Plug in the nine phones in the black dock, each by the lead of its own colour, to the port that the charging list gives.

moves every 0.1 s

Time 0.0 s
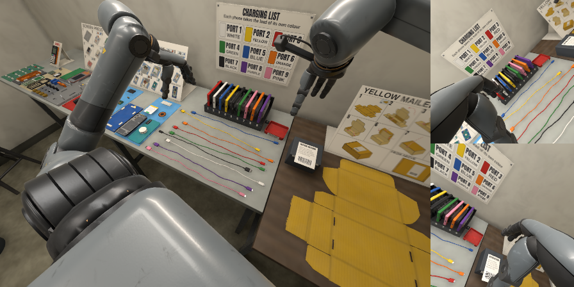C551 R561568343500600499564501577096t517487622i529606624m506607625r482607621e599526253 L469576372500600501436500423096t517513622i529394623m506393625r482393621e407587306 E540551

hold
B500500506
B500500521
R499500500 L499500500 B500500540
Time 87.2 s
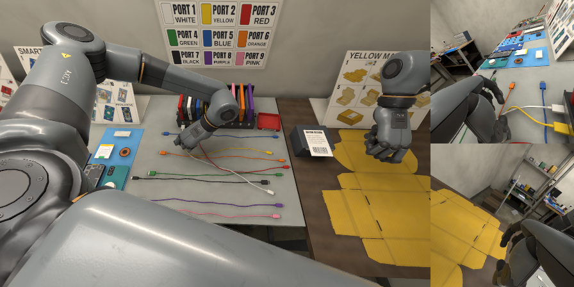C557 R616603310508600499489500401013t517526608i526567609m506544575r487540567e614519259 L475630334482596522579500562010t517472608i526435609m506456575r487460567e432544330 E518558

L482497483499477499500
L481498483498477499500
L481498484498477499500
L481499484499477499500
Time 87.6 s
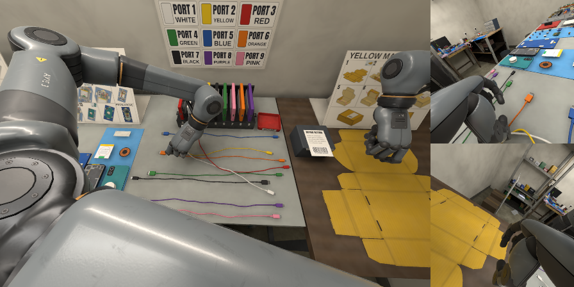C557 R616603309508600499489500401013t517526608i526567609m506544575r487540567e614518259 L467629326478597513553501585010t517472608i526435609m506456575r487460567e421544326 E518558

L481499485499477499500
L480500485499477499500
L480500485499477499500
L480501484499477499500
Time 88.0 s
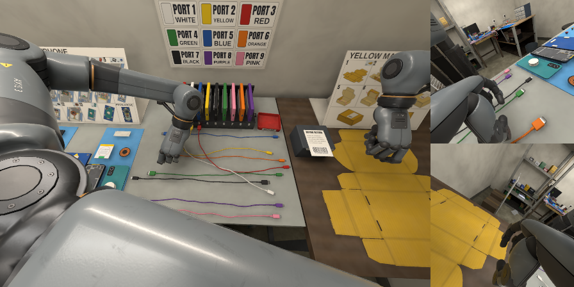C557 R616603309508600499489500401013t517526608i526567609m506544575r487540567e614518259 L458629319476597504520501598010t517472608i526435609m506456575r487460567e409543319 E518558

L480502485499477499500
L480503485498478499500
L481504485499479498500
L481507485499480499500
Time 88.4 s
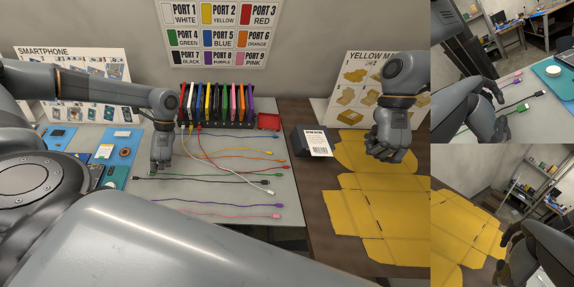C557 R616603309508600499489500401013t517526608i526567609m506544575r487540567e615518259 L450630313478598495487502599010t517472608i526435609m506456575r487460567e397540308 E518558

L483511486499486499500
L486515489500492499500
L490516493500496500500
L494514496
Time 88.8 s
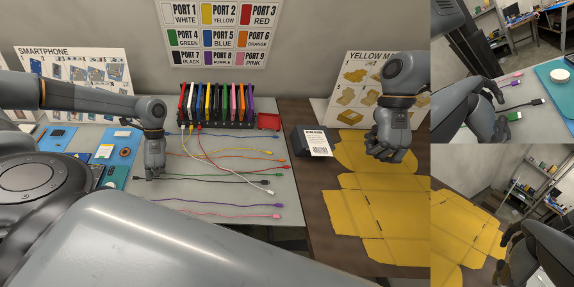C557 R616603310508600499489500401013t517526608i526567609m506544575r487540567e615518259 L444636308479598492476503597010t517472608i526435609m506456575r487460567e393540303 E518558

L498510498
L500506499
L500503500
L500501500
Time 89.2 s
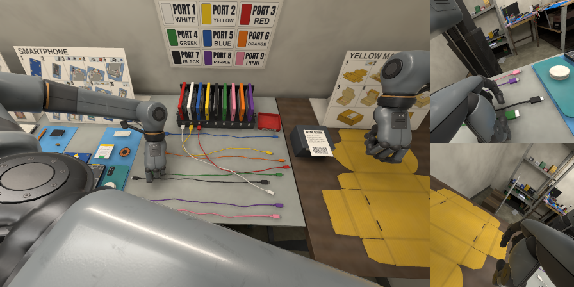C557 R616603309508600499489500401013t517526608i526567609m506544575r487540567e614518259 L444639308479598492476503597010t517472608i526435609m506456575r487460567e393541303 E518558

hold
hold
L499503500500501500500
L498506500
L497510500
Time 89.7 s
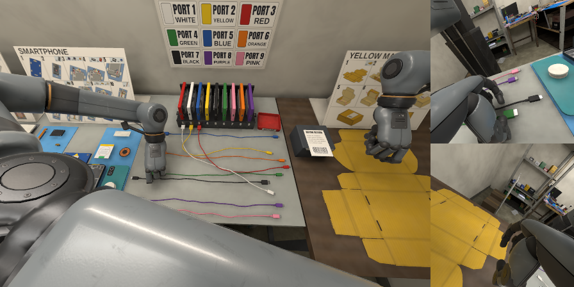C557 R616603310508600499489500401013t517526608i526567609m506544575r487540567e614518259 L443641308479598492477503597010t517472608i526435609m506456575r487460567e393542304 E518558

L497513500
L498511500
L499506500500501500500
L500503500
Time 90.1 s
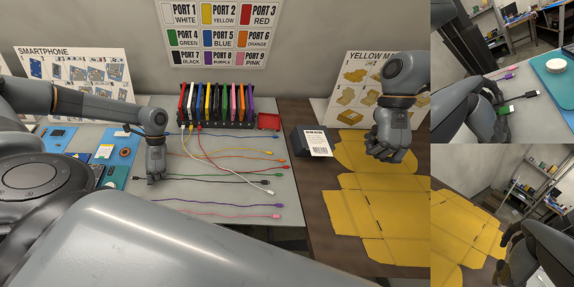C557 R616603309508600499489500401013t517526608i526567609m506544575r487540567e614518259 L443644308479598492477504597010t517472607i526435609m506456575r487460567e394544305 E518558

hold
hold
Lt500497500i500503500
Lt500495500i500505500
hold
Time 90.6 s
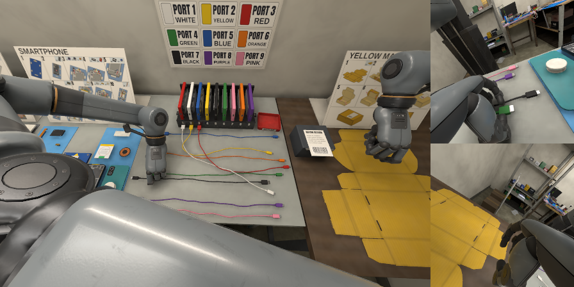C557 R616603310508600499489500401013t517526608i526567609m506544575r487540567e614518259 L443644308479598492478503597006t517469607i525437609m506456575r487460567e394544305 E518558

Li500500501
Li500499500
hold
Lt500498500
hold
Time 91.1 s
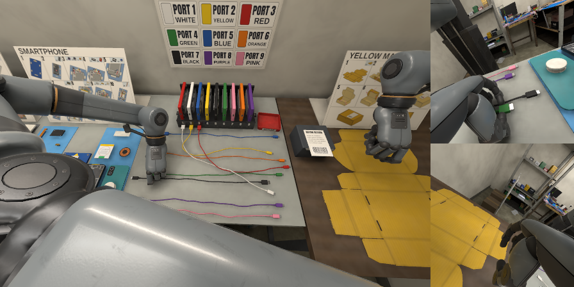C557 R616603310508600499489500401013t517526608i526567609m506544575r487540567e614518259 L443644308479598492478503597003t518466607i525436608m506456575r487460567e394544305 E518558

Lt500497501
Lt500502500
Lt500499499i500503499m500500499r500500499
Lt500495497i499507497m500500497r500500497
Lt501491496i499510496
Lm500500497r500500497
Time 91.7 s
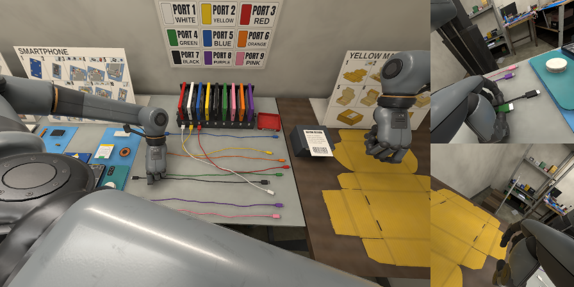C557 R616603310508600499489500401013t517526608i526567609m506544575r487540567e614518259 L443645308479598492478504597002t517465606i525438608m506456572r487460564e394544305 E518558

Lm500500497r500500497
Lm500500497r500500497
Lt501491496m500500497r500500497
L500500501t502489495i499511495m500500497r500500497
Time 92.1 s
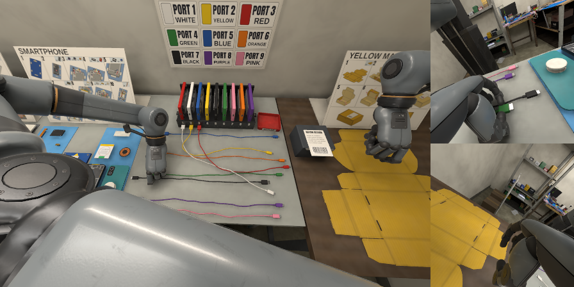C557 R616603310508600499489500401013t517526608i526567609m506544575r487540567e614518259 L443645308479598492478504597002t517465606i525438608m506456568r487460560e394544305 E518558

L500497501t503484492i499515492m500500497
L500491501t503483491i499516491m500500497r500499498
L503482503500504500500t502487494i499513494m500500497r500499498
L507476506500509500500t501491496i499509496m500500497
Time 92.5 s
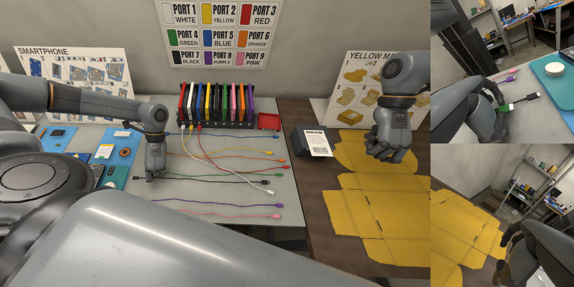C557 R616603309509600499489500401013t517526608i526567609m506544575r487540567e615518259 L444639309479598493482503598002t517465607i525439609m506456565r487459557e394542304 E518558

L512474510500516500500t501493497i499507497m500499498r500499499
L517474514500521500500
L521477518500523500500t502491495i499509495r500498499
L522482520500523500500t502489494i499511494
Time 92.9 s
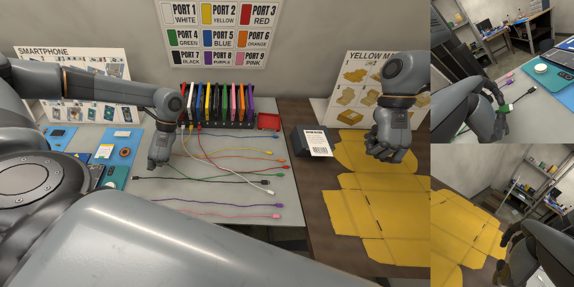C557 R616603309509600499489500401013t517526608i526567609m506544575r487540567e614518259 L451629316479598500513503599002t517465607i525439609m506455563r486457556e399541310 E518558

L524485521500524500500t503487494i499512493
L525487520500524500500i499512494
L526490520500523500500i499512493e531500523
L527493521500523500500t502491496i499509496
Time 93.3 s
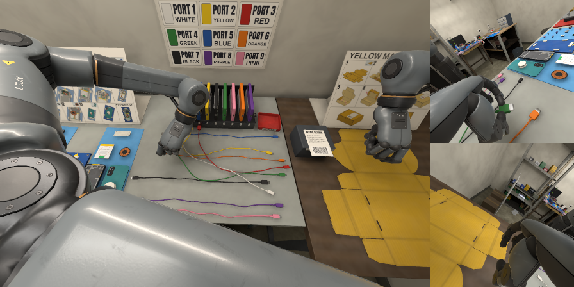C557 R616603309509600499489500401013t517526608i526567609m506544575r487540567e614518259 L462624325480598507547503588002t517465607i525439609m506455563r486457556e411542320 E518558

L528495520501524500500t502493496i500507496
L528497519501524500500t502492496i500508496
L529500518501523500500
L530504517501523500500e537497514
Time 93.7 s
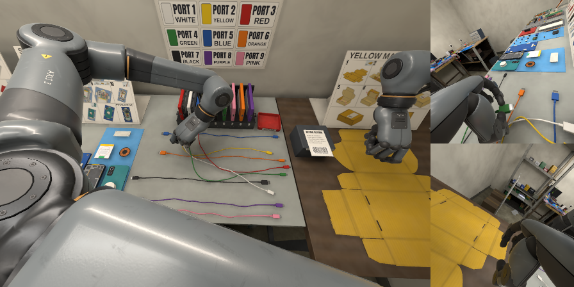C557 R616603309509600499489500401013t517526608i526567609m506544575r487540567e614518259 L475623334484598514575503567002t517465607i525439609m506455563r486457556e425543328 E518558

L529508515501524499500t502490495i499510495e537493511
L528512514501524499500t502488494i499511494e534497509
L525518513500523500500t502489494
L522522512500522500500t502492496i499508496
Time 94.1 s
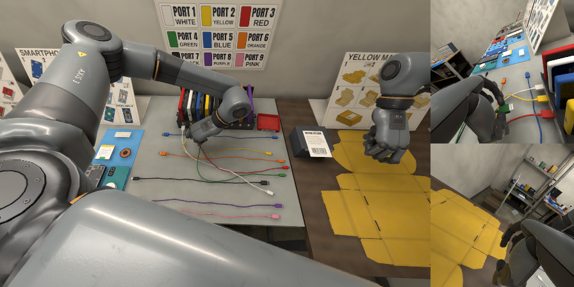C557 R616604310508600499489500401013t517526608i526567609m506544575r487540567e614519259 L487631340490598518593503536002t517465607i525439609m506455563r486457556e440544332 E518558

L516527512501518499500t502490495i499510495
L513526513501513499500t503488494i499512494
L508522514t503486493i499513493
L504516514500502499500t503484492i499515491
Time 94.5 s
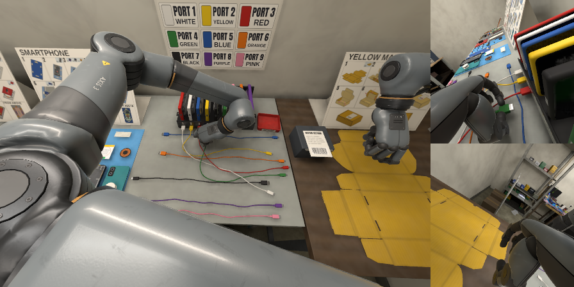C557 R616604309508600499489500401013t517526608i526567609m506544575r487540567e614519259 L492641346493598520598502521002t517465607i525439609m506455563r486457556e449549333 E518558

L502508512t504483491i499516490
L500503508t503484492i499515491
L500501504501500500500t502489494i499511494
Lt502493496i500507496m500500499
